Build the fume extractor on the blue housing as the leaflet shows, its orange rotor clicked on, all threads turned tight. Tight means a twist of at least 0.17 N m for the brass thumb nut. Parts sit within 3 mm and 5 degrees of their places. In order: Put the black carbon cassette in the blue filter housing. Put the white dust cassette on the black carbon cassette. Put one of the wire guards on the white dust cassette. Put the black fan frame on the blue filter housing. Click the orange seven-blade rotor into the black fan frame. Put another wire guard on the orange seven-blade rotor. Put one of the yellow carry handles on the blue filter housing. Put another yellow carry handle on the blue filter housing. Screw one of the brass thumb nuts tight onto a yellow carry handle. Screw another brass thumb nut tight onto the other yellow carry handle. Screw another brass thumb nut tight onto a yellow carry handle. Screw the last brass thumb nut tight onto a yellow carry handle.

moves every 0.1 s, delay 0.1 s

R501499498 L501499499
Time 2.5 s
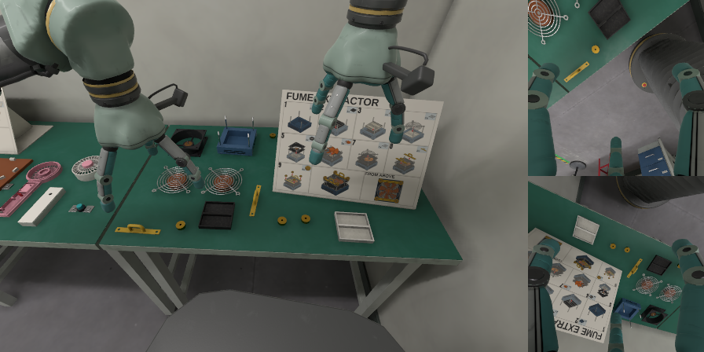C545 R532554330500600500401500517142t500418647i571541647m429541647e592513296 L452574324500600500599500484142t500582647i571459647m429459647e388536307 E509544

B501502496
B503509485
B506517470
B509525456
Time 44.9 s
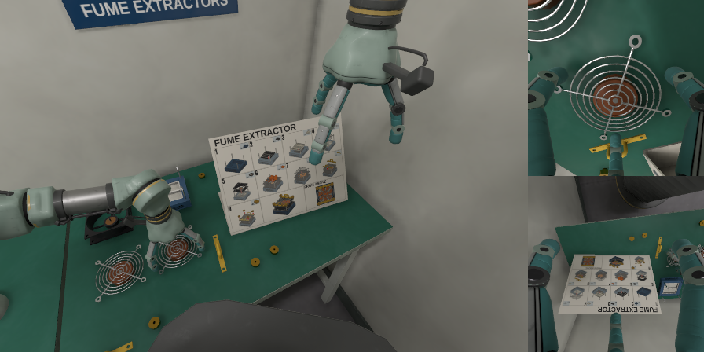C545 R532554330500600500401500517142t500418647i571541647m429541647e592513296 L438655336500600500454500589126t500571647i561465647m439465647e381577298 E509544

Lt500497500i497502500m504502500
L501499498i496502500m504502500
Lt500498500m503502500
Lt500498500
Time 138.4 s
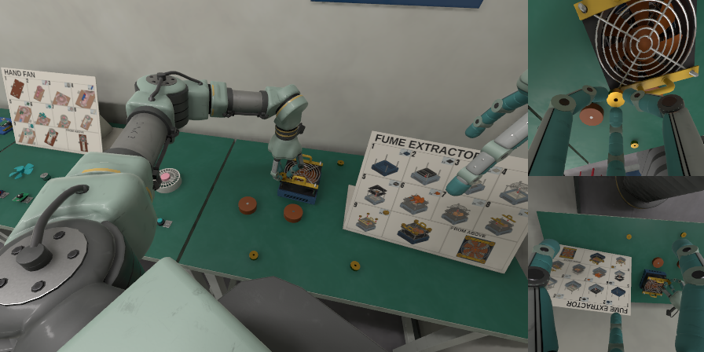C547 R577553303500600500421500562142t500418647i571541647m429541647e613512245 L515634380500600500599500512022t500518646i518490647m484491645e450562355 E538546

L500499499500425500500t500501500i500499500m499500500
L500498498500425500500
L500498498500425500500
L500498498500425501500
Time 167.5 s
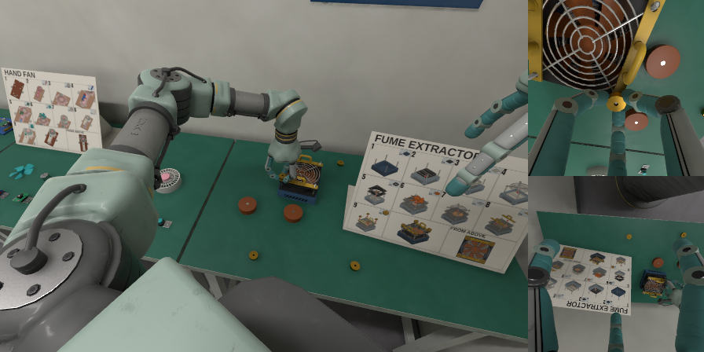C547 R577553303500600500421500562142t500418647i571541647m429541647e613512245 L515637380500600500540500408018t500517646i512488646m483495647e452557355 E538546

L499498498500518500500i486517489m523505488
hold
hold
Li487518489m522505488
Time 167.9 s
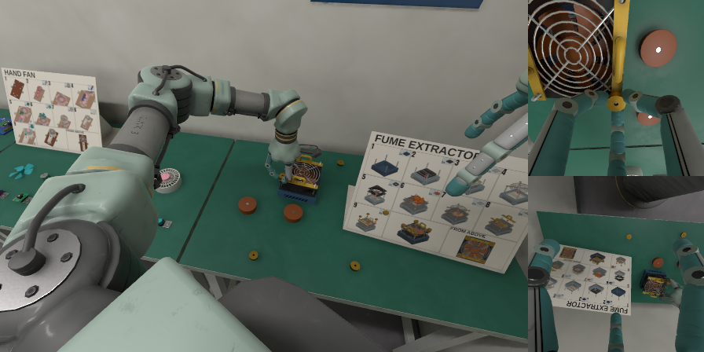C547 R577553303500600500421500562142t500418647i571541647m429541647e613512245 L515637380500600499525499403018t500517646i512489646m484493646e452556355 E538546

hold
L500498498501511500500
L500498498501529500500i487519489m522505489
L500497498500536500500
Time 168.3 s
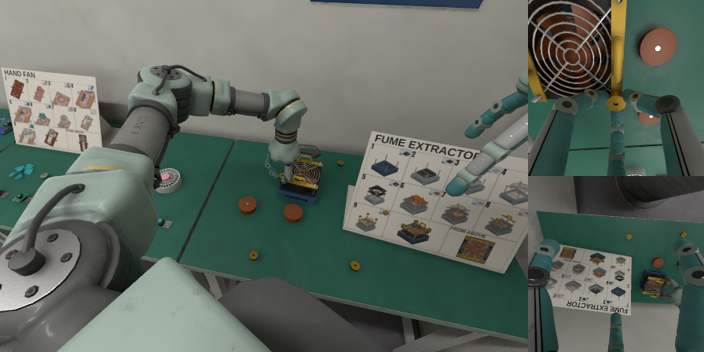C547 R577553303500600500421500562142t500418647i571541647m429541647e613512245 L515637380500600500519500402018t500517646i513489646m484493646e452556355 E538546

L500497498500527500500
hold
Li487520489
hold
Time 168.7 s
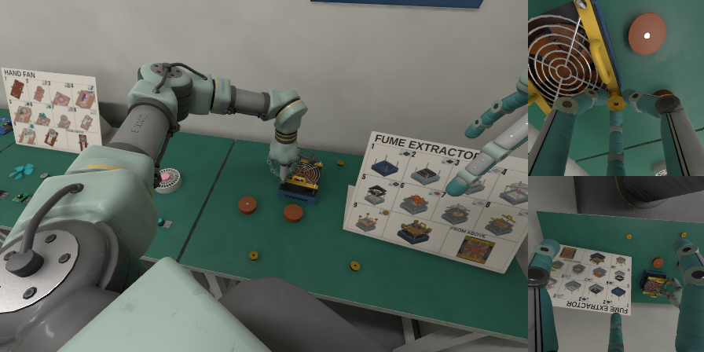C547 R577553303500600500421500562142t500418647i571541647m429541647e613512245 L515637380500600500491500400018t500517646i513490646m485492646e453555355 E538546

hold
L500498498500519500500
L500498498500535500500i487521488m520506489
L500498498500533500500
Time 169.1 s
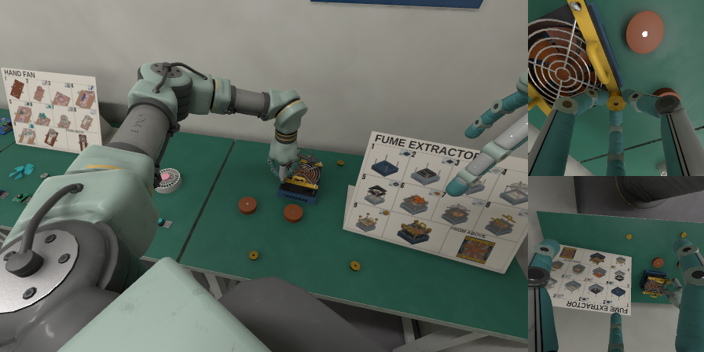C547 R577553303500600500421500562142t500418647i571541647m429541647e613512245 L515637380500600500475500403018t500517646i513490646m486491646e453554355 E538546

L500498498500520500500
hold
hold
Li488522488m519507490
